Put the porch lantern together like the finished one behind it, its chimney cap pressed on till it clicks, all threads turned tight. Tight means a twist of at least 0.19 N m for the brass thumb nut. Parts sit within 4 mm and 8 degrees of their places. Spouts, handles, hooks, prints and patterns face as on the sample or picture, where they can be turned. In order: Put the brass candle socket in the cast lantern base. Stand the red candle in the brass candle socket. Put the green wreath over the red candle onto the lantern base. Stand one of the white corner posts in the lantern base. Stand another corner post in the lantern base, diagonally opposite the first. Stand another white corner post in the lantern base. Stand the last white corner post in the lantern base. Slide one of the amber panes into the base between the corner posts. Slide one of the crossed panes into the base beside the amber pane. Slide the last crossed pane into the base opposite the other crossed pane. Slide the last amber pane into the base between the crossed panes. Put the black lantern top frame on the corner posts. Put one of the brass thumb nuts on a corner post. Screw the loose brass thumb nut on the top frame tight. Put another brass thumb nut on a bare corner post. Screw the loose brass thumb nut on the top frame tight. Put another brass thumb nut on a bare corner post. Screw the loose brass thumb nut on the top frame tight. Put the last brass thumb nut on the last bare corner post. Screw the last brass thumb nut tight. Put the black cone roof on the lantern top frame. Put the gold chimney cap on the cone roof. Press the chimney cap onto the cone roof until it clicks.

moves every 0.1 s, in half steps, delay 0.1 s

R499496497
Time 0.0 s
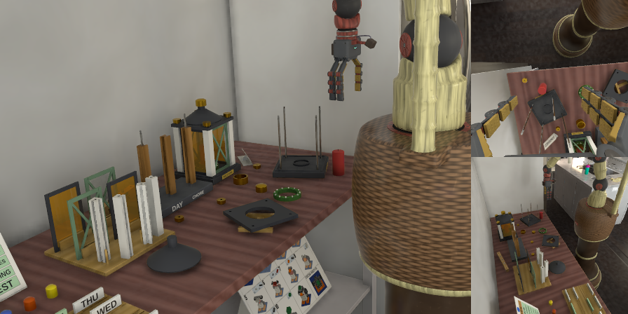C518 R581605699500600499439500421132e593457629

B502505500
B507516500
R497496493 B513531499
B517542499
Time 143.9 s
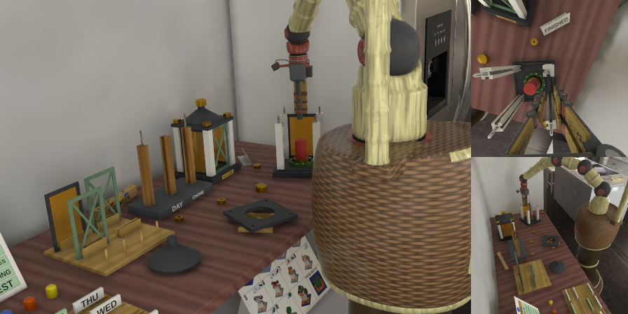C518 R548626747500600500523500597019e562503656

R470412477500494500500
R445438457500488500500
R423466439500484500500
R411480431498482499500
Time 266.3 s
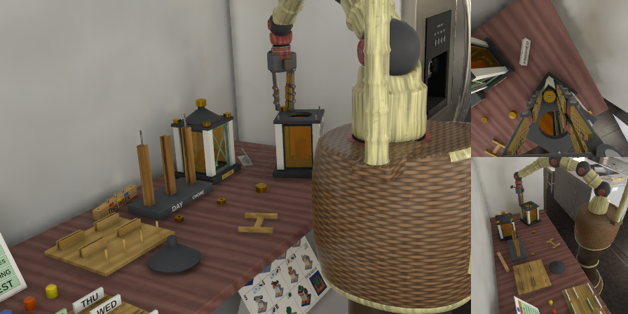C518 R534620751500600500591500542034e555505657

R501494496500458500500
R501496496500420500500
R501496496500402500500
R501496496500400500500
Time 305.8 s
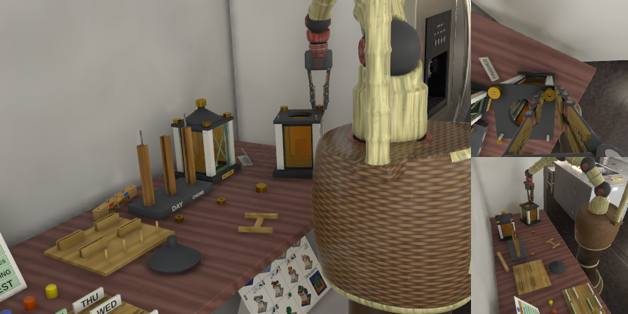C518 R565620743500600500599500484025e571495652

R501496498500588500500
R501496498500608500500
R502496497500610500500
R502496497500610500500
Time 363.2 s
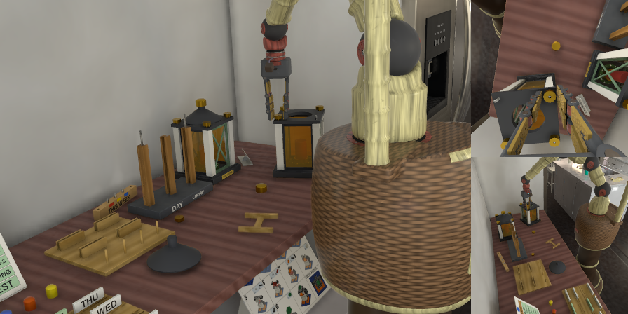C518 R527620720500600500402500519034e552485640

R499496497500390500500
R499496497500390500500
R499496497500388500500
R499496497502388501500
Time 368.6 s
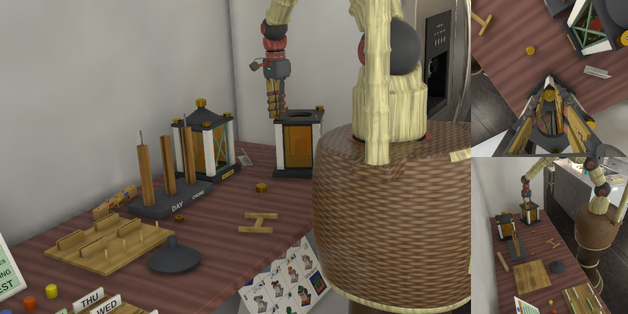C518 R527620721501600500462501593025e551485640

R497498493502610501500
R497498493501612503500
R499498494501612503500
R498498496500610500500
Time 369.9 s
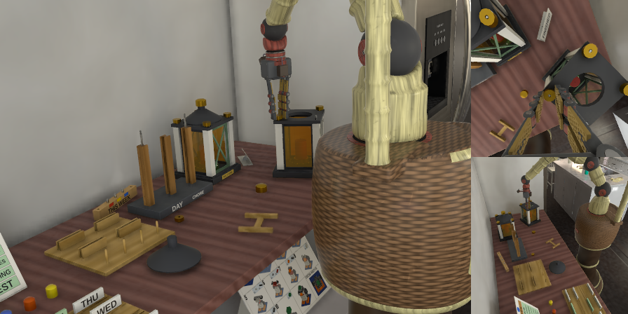C518 R527620720501600500587500550025e551486640

hold
hold
R502494497502474501500
R502494497500430500500
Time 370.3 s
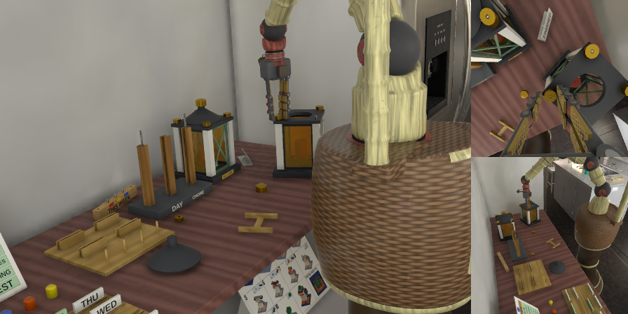C518 R527621720501600500586500552034e551486640

R502494497500400500500
R499496497500392500500
R499496497500390500500
R501496496500390500500
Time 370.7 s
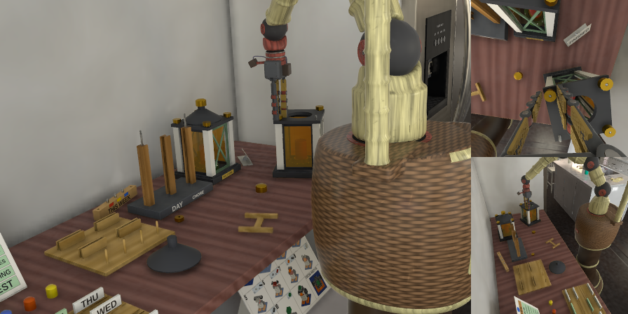C518 R527620720500600500530500596034e551485640

R502496497500390500500
R502496497500390500500
R499496497500390500500
R499496497500390500500
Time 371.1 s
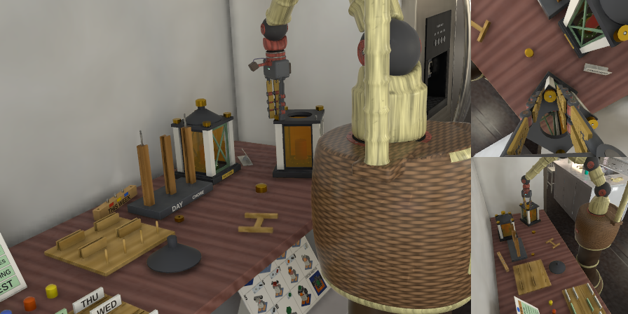C518 R527620720500600500450500586034e552485640

R501496496500390500500
R502496497500390500500
R502496497500390500500
R499496497500392500500
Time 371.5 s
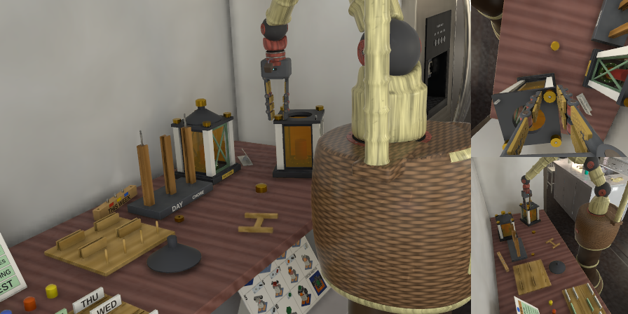C518 R527620720500600500402500522034e552485640

R499496497500392500500
R499496497500390500500
R501496496500390500500
R501496496502390501500
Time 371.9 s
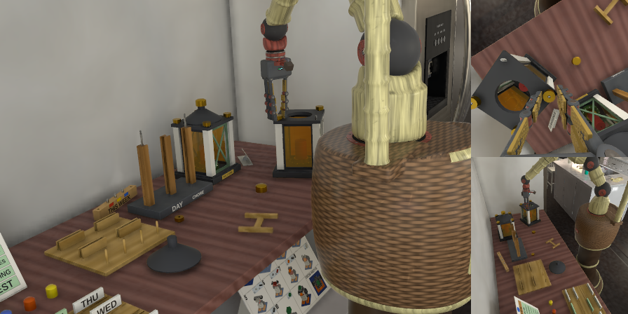C518 R527620720500600499418500443034e552486640

R501496496502390501500
R502496497501390498500
R501496498501390498500
R499496497500390500500
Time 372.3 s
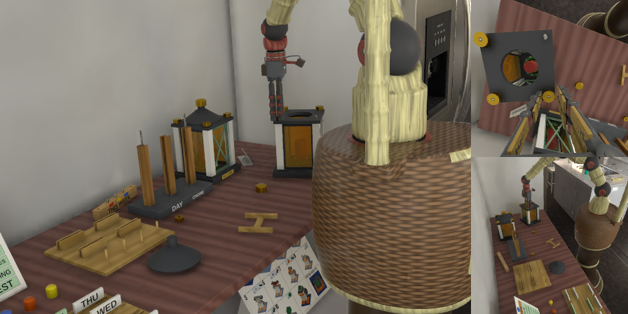C518 R527620720500600500486500401034e552485640

R499496497500390500500
R501496496500390500500
R501496496500390500500
R501496496500390500500
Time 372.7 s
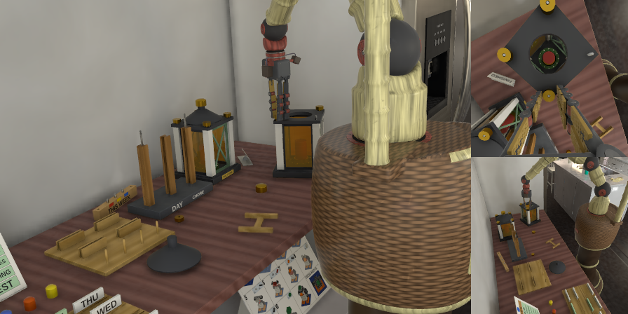C518 R527620720500600499563499422034e552486640

R499496497502390501500
R499496497502390501500
R502494497500416500500
R502496497500460500500
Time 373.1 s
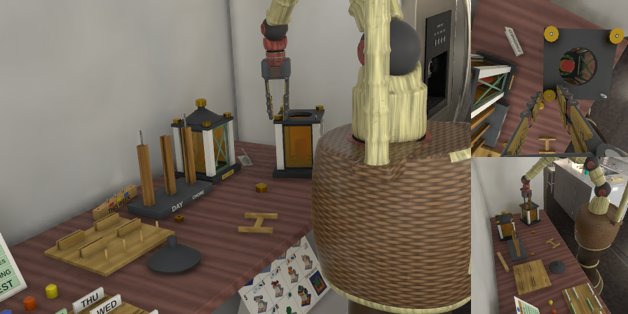C518 R527620720500600500600500492034e552485640

R499496497500490500500
hold
hold
R502496497500500500479
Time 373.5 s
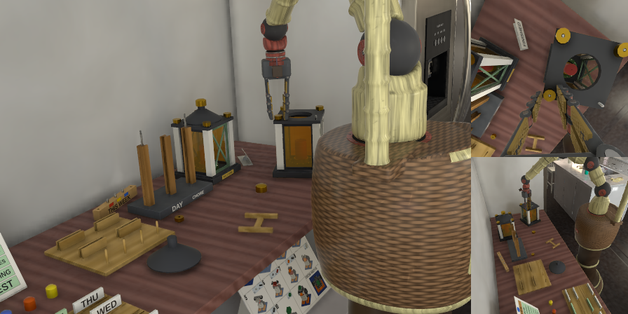C518 R527620720500600499600500501034e552486640

hold
hold
hold
hold
hold
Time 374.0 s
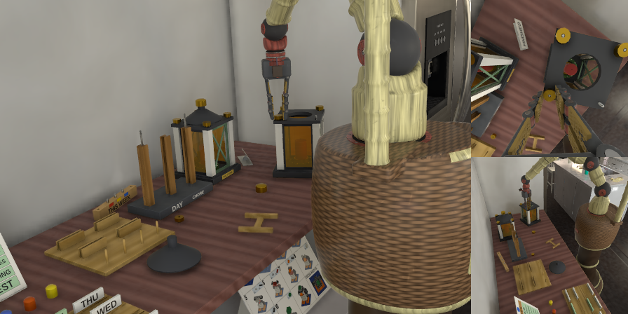C518 R527620720500600499600500502027e552486640

hold
hold
R502496494501524498500
R502496494500566500500
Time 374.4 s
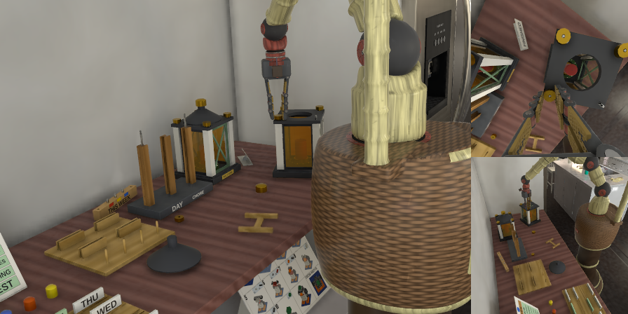C518 R527620720500600499600500502025e552486640

R502496494500594500500
R502496494500604500500
R502496494500606500500
R502496494500606500500
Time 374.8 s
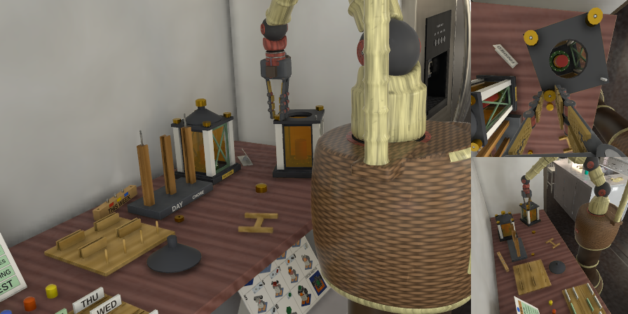C518 R527620720500600500583500445025e552485640

R502496494500606500500
R502496494500606500500
R503496492500606500500
R503496492499606502500
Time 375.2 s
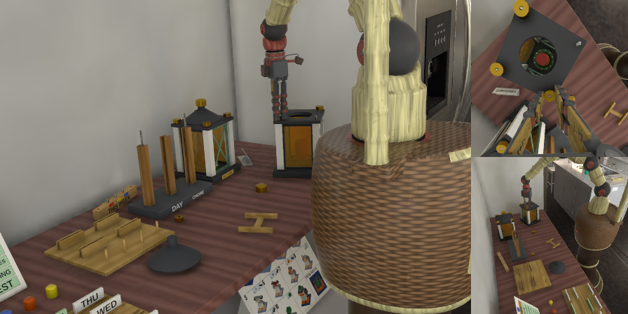C518 R527620721500600500520500402025e552485640

R503496492499606502500
R500496493500608500500
R500496493498608499500
R500496493498606499500
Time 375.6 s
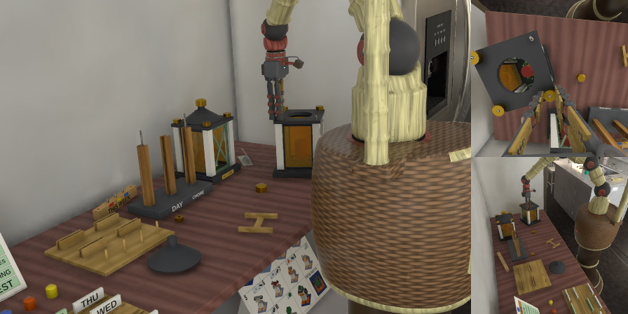C518 R527620721500600500444500417025e552485640

R500496493500606500500
R500496493499606502500
R500496493499606502500
R500496493500606500500
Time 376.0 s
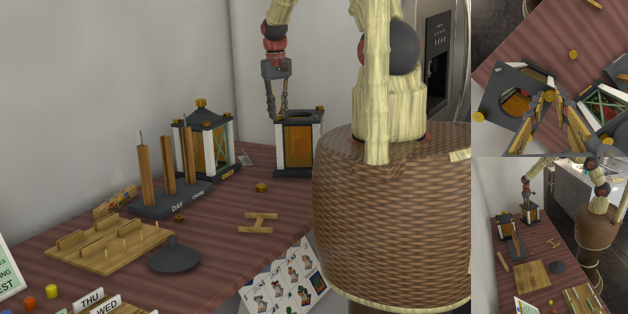C518 R527620721500600500402500481025e552485640

R499496494500606500500
R499496494499606502500
R499496494499606502500
R499496494500606500500
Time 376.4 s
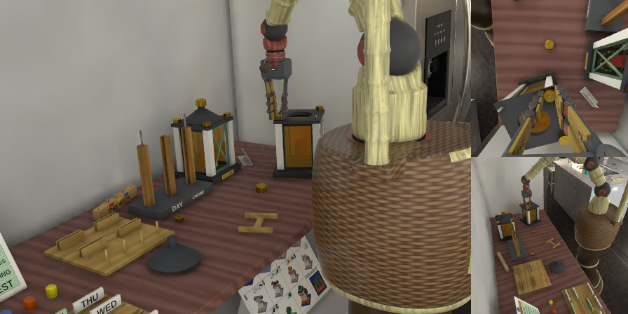C518 R527620720501600500417500556025e552485640

R499496494500606500500
R501496496500606500500
R501496496502606501500
R501496496502608501500
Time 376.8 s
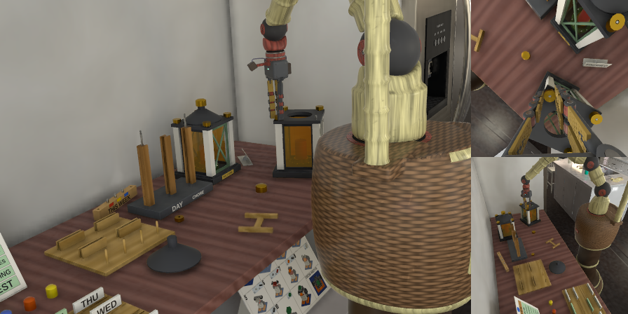C518 R527620720501600500481500598025e551486640

R503496495500608500500
R505496493499608502500
R503496492500586500500
R503496492500546500500
